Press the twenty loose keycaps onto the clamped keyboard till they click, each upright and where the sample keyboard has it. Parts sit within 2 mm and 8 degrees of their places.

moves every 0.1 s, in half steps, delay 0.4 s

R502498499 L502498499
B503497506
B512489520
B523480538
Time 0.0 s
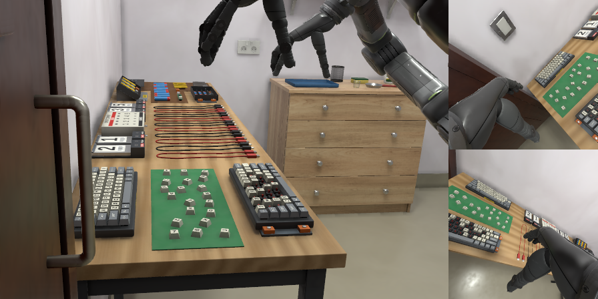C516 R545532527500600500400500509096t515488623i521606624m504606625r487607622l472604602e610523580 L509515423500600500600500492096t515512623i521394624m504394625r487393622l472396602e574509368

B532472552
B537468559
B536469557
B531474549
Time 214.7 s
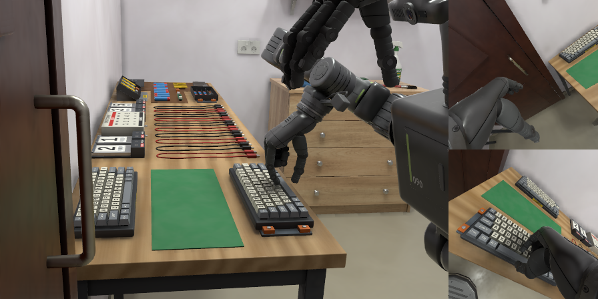C516 R534581480510600501401510489012t515527624i515565625m506544571r490540564l478540557e539523561 L533515381500600500599500517096t515512623i521394624m504394625r487393622l472396602e601518346

R508502502i499506502
R508486502i499507502
R506472503i499506502e511482503
R504468503
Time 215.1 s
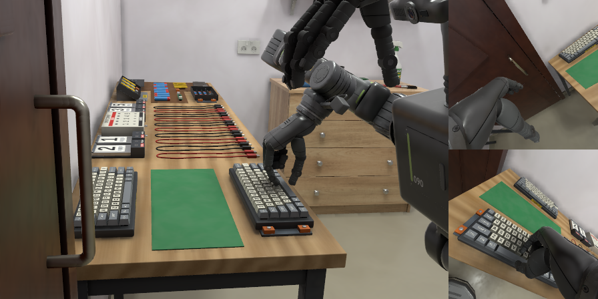C516 R533582480507600499401507490009t515528624i516561624m506544573r490540566l479539559e538524561 L533515381500600500599500517096t515512623i521394624m504394625r487393622l472396602e601518346

R504480503i500499500
Ri500497499
hold
hold
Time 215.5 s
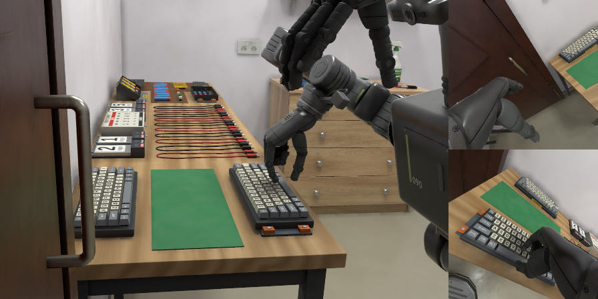C516 R534579480510600501401510489013t515528624i515568626m506544574r490540566l479539559e539522560 L533515381500600500599500517096t515512623i521394624m504394625r487393622l472396602e601518347

R498478505t500498500i500502500
R494456514t500492500i500508500
R484432534499500503500t500487500i500513500
R474422553498500505500t500489500i500511500
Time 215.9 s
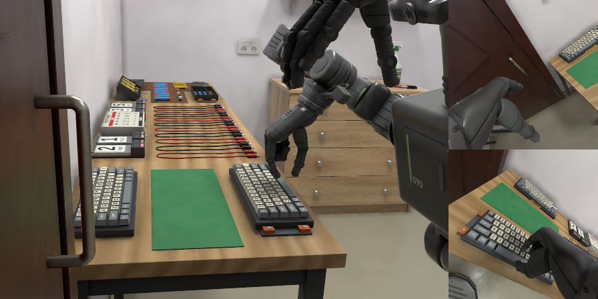C516 R534578480510599501401510489012t515528624i515566626m506544574r490540566l479539559e540521561 L533514381500600500599500517096t515512623i521394624m504394625r487393622l472396602e601518347

R463420567499500507500
R459426576499500507500
R453432582499500507500e547518563
R454438584499500507500e547520559
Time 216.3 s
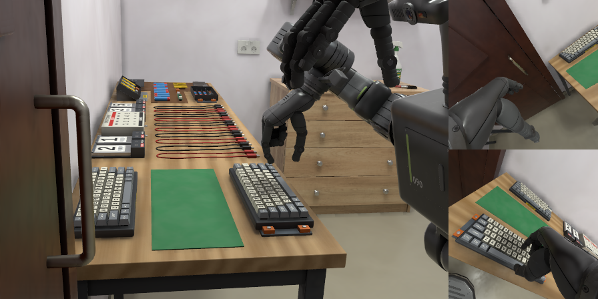C516 R531568484509600501401509489026t515519624i515576626m506544574r490540566l479539559e543519565 L533515381500600500599500517096t515512623i521394624m504394625r487393622l472396602e601518347

R458446579499500507500
R463456570501500506500
R471466552501500506500
R480478535
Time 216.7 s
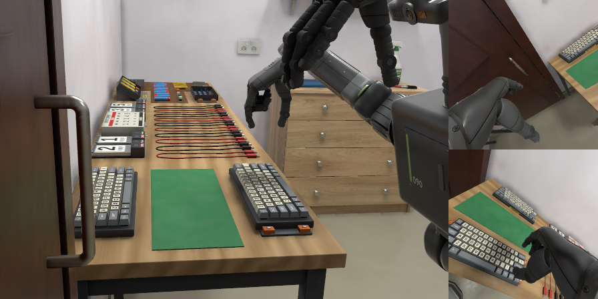C516 R522554499504600500401504489032t515515624i515579626m506544574r490540566l479539559e552522578 L533515381500600500599500517096t515512623i521394624m504394625r487393622l472396602e601518347

R492488518
hold
hold
hold
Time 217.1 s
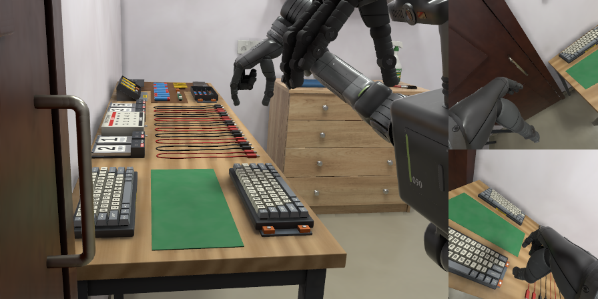C516 R515546513500600500401500489032t515515624i515579626m506544574r490540566l479539559e559527586 L533514381500600500599500517096t515512623i521394624m504394625r487393622l472396602e601518347

hold
hold
hold
R502498499
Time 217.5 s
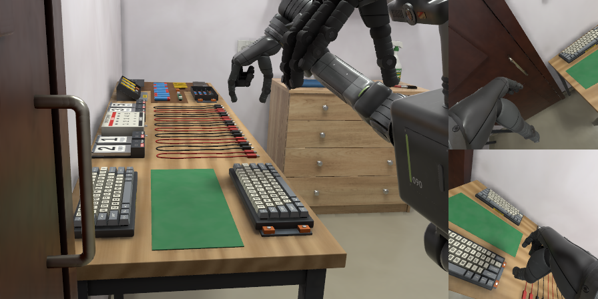C516 R514545513500600500401500489032t515515624i515579626m506544574r490540566l479539559e559527587 L533514381500600500599500517096t515512623i521394624m504394625r487393622l472396602e601518347

hold
hold
hold
hold
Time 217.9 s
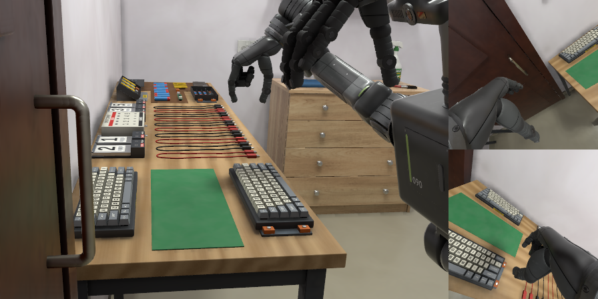C516 R514545513500600500401500489032t515515624i515579626m506544574r490540566l479539559e559527587 L533514381500600500599500517096t515512623i521394624m504394625r487393622l472396602e601518347

hold
hold
hold
hold
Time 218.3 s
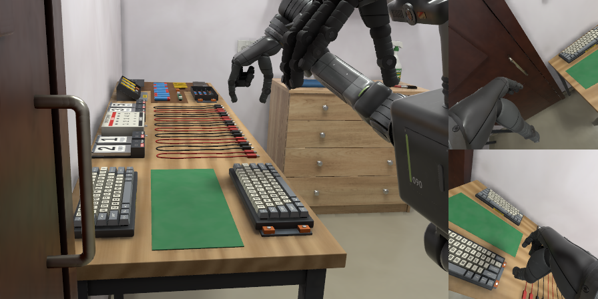C516 R514545513500600500401500489032t515515624i515579626m506544574r490540566l479539559e559527587 L533514381500600500599500517096t515512623i521394624m504394625r487393622l472396602e601518347

done
